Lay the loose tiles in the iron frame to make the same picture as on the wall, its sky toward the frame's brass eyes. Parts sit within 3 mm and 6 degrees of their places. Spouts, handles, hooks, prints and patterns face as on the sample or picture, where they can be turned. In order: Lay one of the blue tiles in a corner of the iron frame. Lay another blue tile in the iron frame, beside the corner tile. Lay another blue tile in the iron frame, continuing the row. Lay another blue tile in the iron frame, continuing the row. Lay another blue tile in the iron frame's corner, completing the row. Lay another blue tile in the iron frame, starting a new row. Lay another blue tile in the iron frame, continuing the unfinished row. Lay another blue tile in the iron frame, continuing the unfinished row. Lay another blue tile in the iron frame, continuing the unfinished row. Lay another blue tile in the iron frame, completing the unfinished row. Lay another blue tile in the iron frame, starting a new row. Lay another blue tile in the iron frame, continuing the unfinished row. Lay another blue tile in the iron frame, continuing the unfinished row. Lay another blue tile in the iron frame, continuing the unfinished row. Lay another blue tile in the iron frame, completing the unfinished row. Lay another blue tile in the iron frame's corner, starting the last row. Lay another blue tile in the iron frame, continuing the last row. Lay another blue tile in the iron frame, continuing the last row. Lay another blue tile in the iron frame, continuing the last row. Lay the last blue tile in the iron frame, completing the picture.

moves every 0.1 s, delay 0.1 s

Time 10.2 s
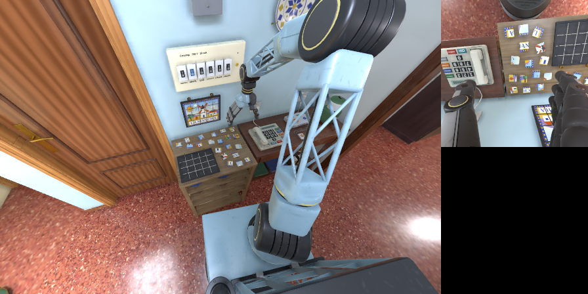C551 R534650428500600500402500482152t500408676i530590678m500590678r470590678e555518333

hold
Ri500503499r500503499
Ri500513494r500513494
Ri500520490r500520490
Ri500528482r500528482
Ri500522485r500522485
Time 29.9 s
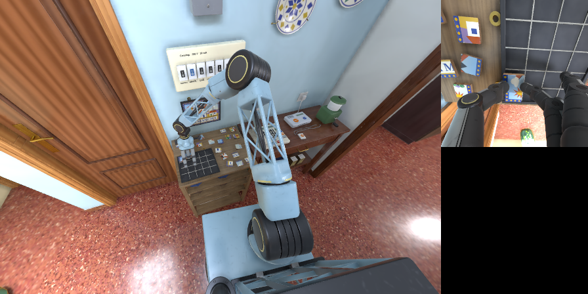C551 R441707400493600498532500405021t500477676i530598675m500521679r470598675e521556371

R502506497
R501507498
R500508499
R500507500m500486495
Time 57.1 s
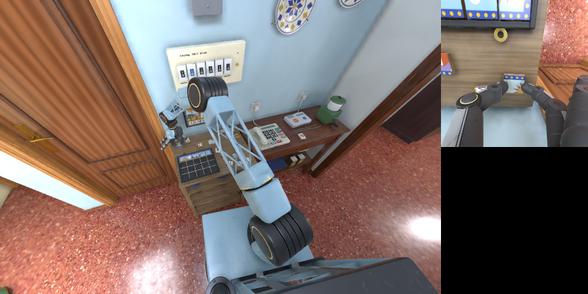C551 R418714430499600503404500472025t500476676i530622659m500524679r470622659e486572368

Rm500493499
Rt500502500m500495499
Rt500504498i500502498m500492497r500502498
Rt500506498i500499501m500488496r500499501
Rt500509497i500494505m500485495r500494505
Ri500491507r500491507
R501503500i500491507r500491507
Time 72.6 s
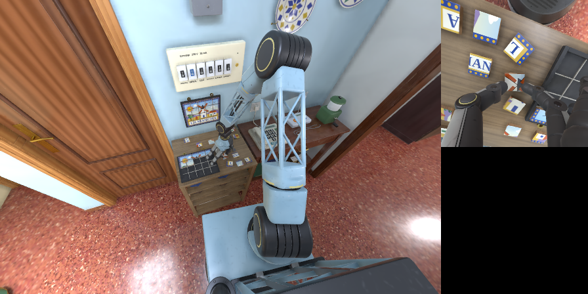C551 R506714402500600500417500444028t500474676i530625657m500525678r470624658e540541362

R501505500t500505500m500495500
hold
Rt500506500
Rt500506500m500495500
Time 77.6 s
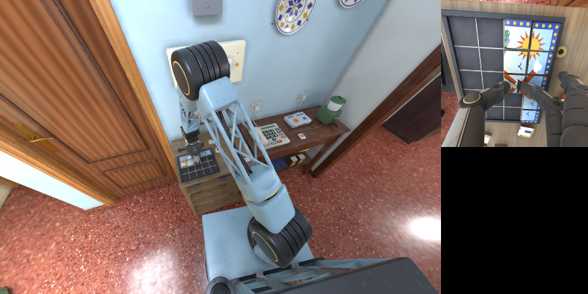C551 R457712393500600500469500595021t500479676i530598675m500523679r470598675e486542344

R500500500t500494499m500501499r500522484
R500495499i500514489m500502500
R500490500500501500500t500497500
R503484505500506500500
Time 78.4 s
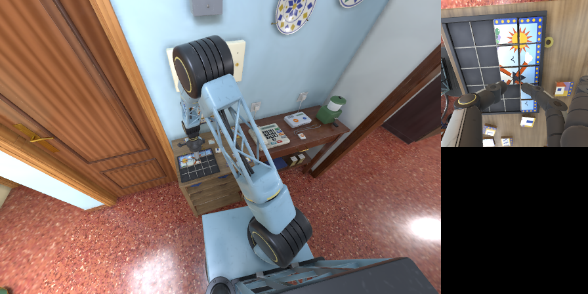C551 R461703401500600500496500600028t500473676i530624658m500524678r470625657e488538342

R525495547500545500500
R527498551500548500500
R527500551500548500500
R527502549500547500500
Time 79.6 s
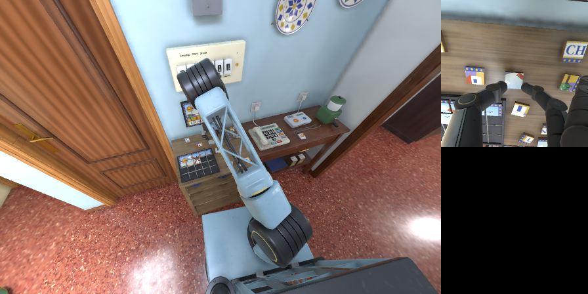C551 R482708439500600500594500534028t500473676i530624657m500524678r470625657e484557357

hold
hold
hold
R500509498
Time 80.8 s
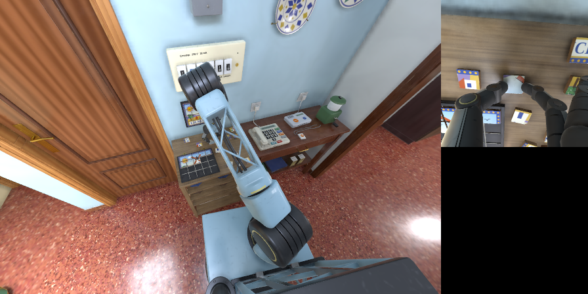C551 R482714438499600500594501533026t500475676i530624657m500525678r470625657e483561359

Rt500505500m500499500
Rt500505500
Rt500506500
hold
Rt500504498m500494498r500499501
Rt500506498i500497502m500488497r500496503
Rt500509496i500493506m500484495r500492507
Ri500492507
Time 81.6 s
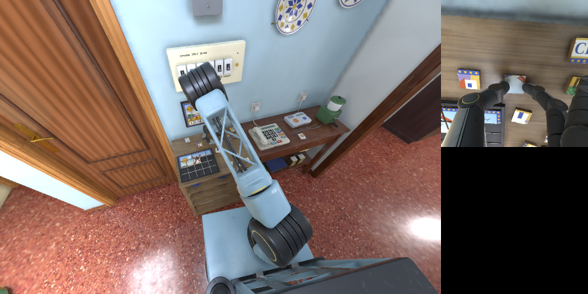C551 R482714438499600500594501533022t500479676i530622659m500524678r470622659e483561359

R500503499i500492506r500492506
R500502499i500492506r500492506
R500501499i500492506r500492506
R500498499i500497502r500492505
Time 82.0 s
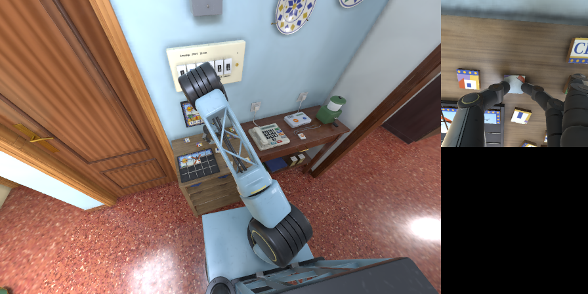C551 R482714438500600500594500533022t500479675i530610669m500524678r470613666e483560359

R499493499500499500500
R499483498500495500500
R498476495500489500500i500499501r500494503
R497475491500480500500i500497502r500493504
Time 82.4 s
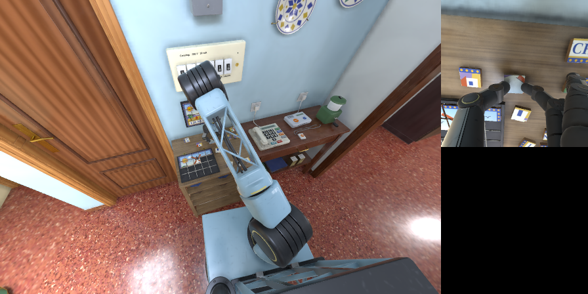C551 R482710437500600500593500537022t500479675i530608670m500524678r470606671e485556356

R496481486500471500500
R495487483500462500500i500499500r500494503
R494491480500456500500
R493496479500454500500i500499500
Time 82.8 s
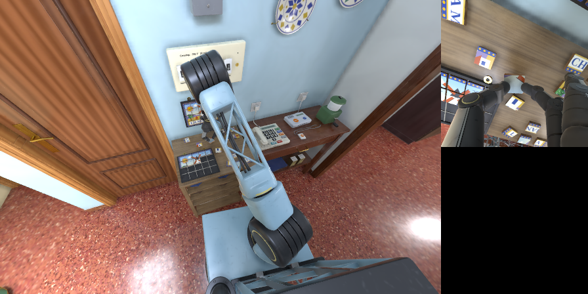C551 R480703432500600500569500573022t500479675i530605672m500524678r470598675e490548353

R492498479500453500500i500496502r500498501
R493500479500453500500i500494503r500498501
R493499479499454500500
R493500478499454500500i500495502
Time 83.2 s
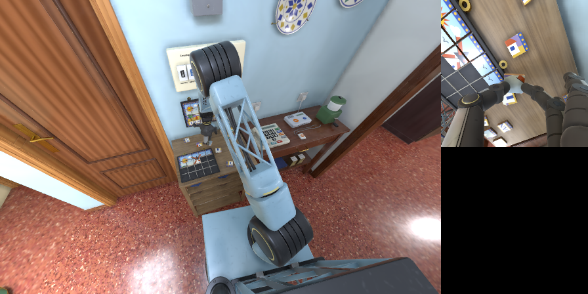C551 R476702422500600500502500600022t500479675i530601674m500524678r470596676e497543352

R493499478500454500500i500495502
R493500477500453500500
R493499478500454500500i500497501r500499500
R493500478499454500500
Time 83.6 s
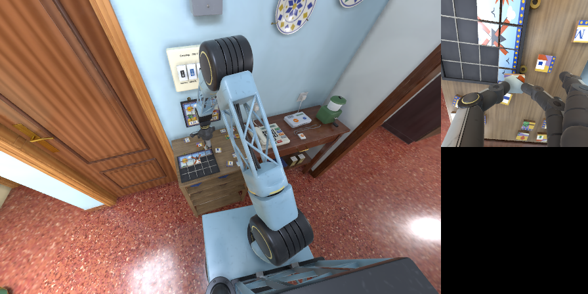C551 R474702414500600501447500585022t500479675i530596675m500524678r470595676e504539352

R494500477499454500500
R494500478500453500500
R493500478500454501500
R493501478500455500500
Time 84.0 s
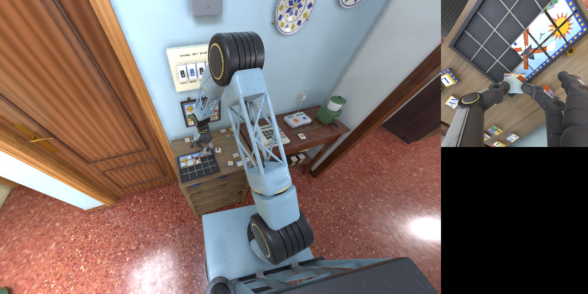C551 R471702406500600501406500535022t500479675i530595676m500524678r470594676e510537352

R494503479499457500500
R495507482499464500500
R497510487500473500500
R498510492500484500500
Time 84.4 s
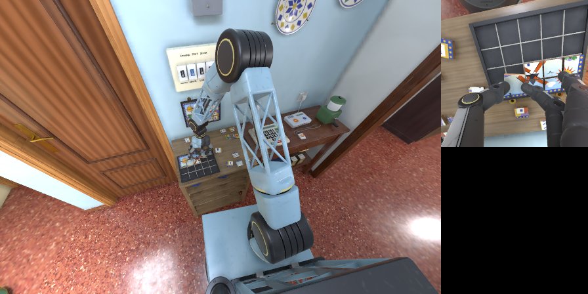C551 R469704398500600500402500480022t500479675i530595676m500524678r470594676e513538354

R499509495500492500500
R500506499500497500500
hold
hold
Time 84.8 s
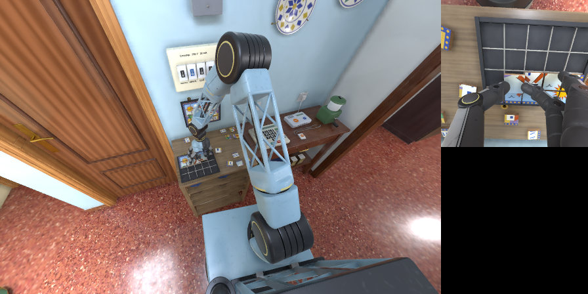C551 R468707396500600500405500469022t500479675i530595676m500524678r470594676e512539355

R500500500
hold
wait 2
R500505500
R500510500500499500500
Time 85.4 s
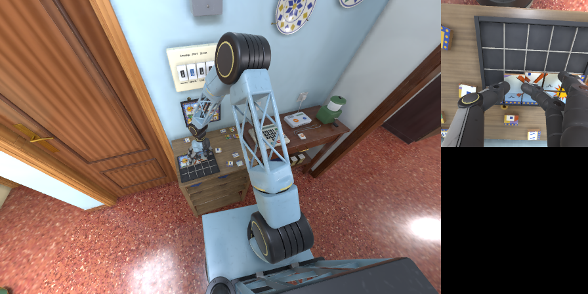C551 R468708396500600500405500469022t500479675i530595676m500524678r470594676e512539356

R500512500
R500509500t500507498r500501500
R500505500t500504498i500508497m500490497r500508496
R500503500t500499500i500520489m500496499r500517491
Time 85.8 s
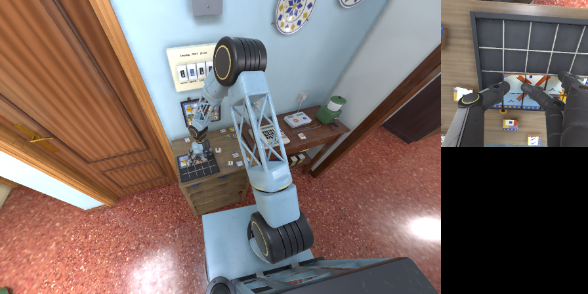C551 R468712396500600500405500468021t500478676i530596675m500523678r470596676e511542358

Rt500495500i500523487m500501500r500522486
Ri500518488r500516490
R501495499t500495500i500514489r500515488
R502490499t500497500r500510492
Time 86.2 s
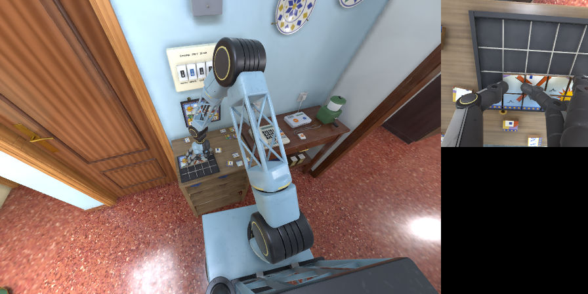C551 R468711396500600500405500468026t500474676i530620661m500523678r470617663e511542357

R506484499t500499500e509488492
R513482499e514486490
R525482498e521484490
R537486496499499500500e526484492
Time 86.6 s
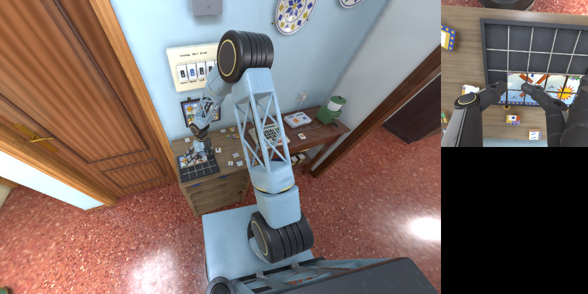C551 R475704395500600500405500468028t500473676i530625657m500524678r470624657e516536354

R547490495
R554495494500499500500
R557497494500499500500
R558499494500498500500
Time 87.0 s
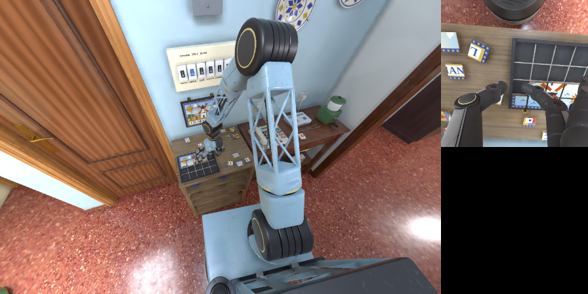C551 R494702393500600500406500467028t500473676i530625657m500524678r470624657e529531351

R558500494
R557501494
R556501494500499500500
R553504494500498500500
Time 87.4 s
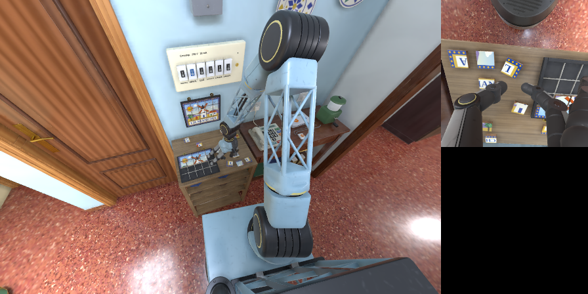C551 R516702391499600500406500465028t500473676i530625657m500524678r470624657e543528349

R544508495
R533511496
R520512498
R511511498
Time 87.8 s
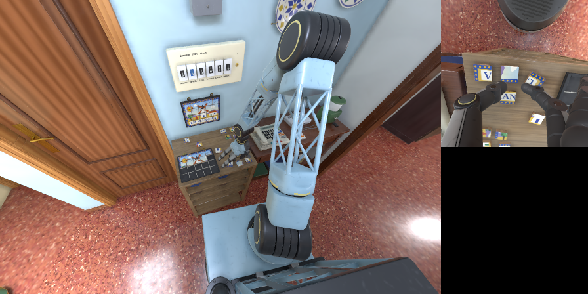C551 R531706389499600500407499464028t500473676i530625657m500524678r470624657e551530350

R505507500
R501504500
hold
hold
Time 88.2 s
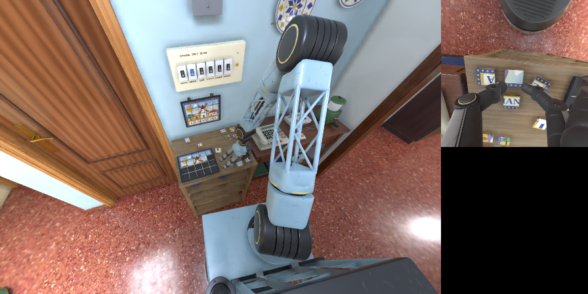C551 R532708389499600500407500464028t500473676i530625657m500524678r470624657e551531352

hold
R501509498
R501518497499501500500
R501519497
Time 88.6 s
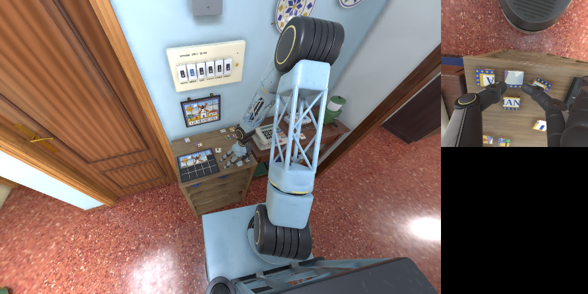C551 R532712388500600500407499464028t500473676i530625657m500524678r470624657e550533354

R501512500t500501500m500499500
R501505500t500505500m500495500
hold
R500503500
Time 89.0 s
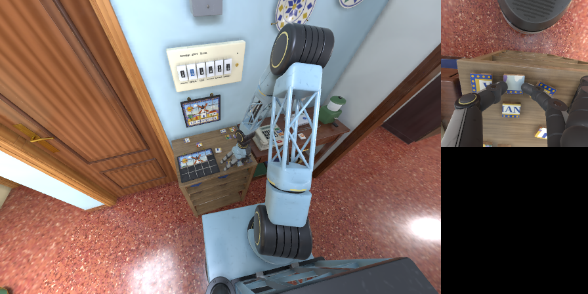C551 R532714388499600499406499465026t500474676i530625657m500524678r470624657e549535356

Rt500505500
Rt500506500m500494500
hold
Rt500507499
Rt500507499m500492499
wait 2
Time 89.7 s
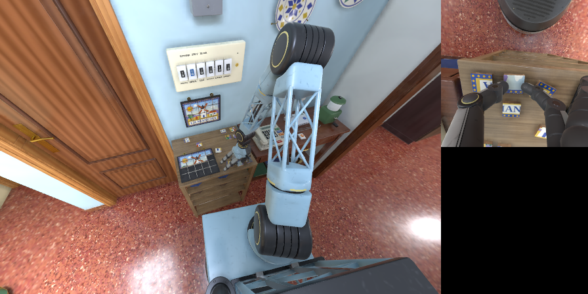C551 R532714388500600500406500465023t500478677i530625657m500523679r470624657e549535356

Rt500505498i500499501m500492497r500499501
R500504500500500500500t500507498i500495504m500488496r500495505
Rt500510496i500493506m500484494r500493506
Ri500493506r500493506
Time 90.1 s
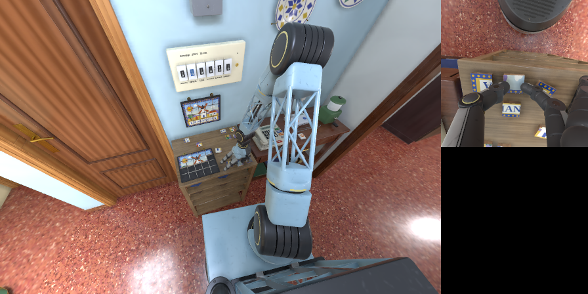C551 R532714388500600500406500465021t500478676i530621660m500523679r470621660e549535356

Ri500492506r500492506
R500503500i500492506r500492506
R500502500i500492506r500492506
R500501500i500492505r500492505
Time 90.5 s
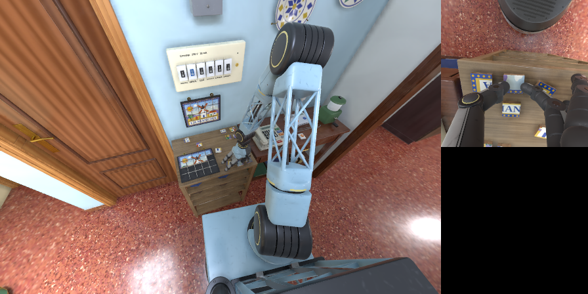C551 R532714388500600500406500465021t500478676i530612667m500523679r470612667e549535356

R500497500i500492505r500492505
R499493500500501500500i500493504
R494484501500505500500i500493504r500494504
R487477503500512500500
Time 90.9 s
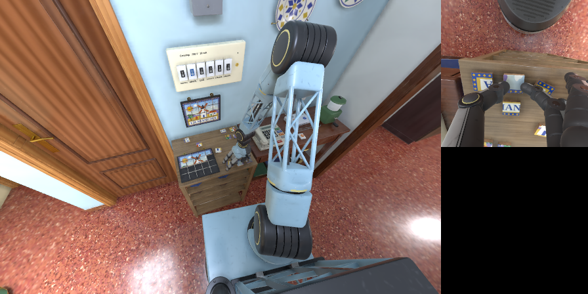C551 R531711388500600500406500467021t500478676i530604672m500523679r470604672e549533354

R474476506500522500500i500495503
R464480508500531500500i500496502r500500499
R456488511500538500500
R453492512500541500500
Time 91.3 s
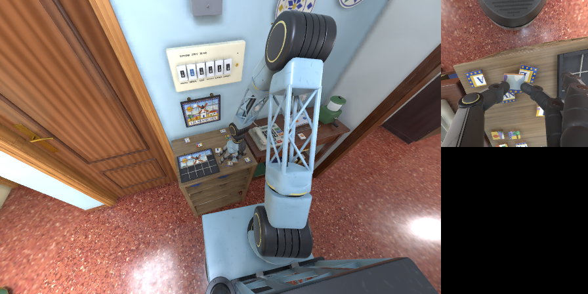C551 R519703391500600500400500506021t500478676i530598675m500523679r470601674e539528349

R452496511499542500500i500498500r500496502
R452498511499542500500r500494503
R453500511500542500500i500498501
R452502511500543500500
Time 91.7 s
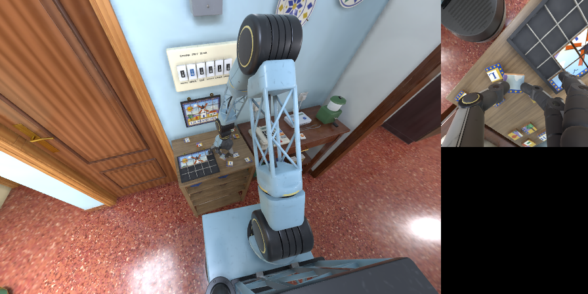C551 R499702396500600499421500561021t500478676i530596676m500523679r470597675e520530348

R453504511500542500500
R459507509500536500500
R469510507501528500500
R480510504501518500500
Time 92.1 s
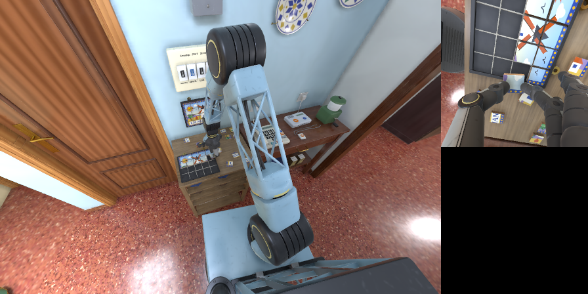C551 R483705400500600499460500592021t500478676i530595676m500523679r470596676e503535347

R490510502500510500500
R496506502
hold
R500500500
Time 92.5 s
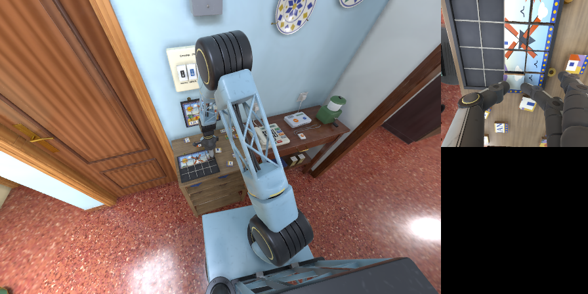C551 R480707401500600499469501595021t500478676i530595677m500523679r470596676e500537348

hold
hold
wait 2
R500505500
R500509500
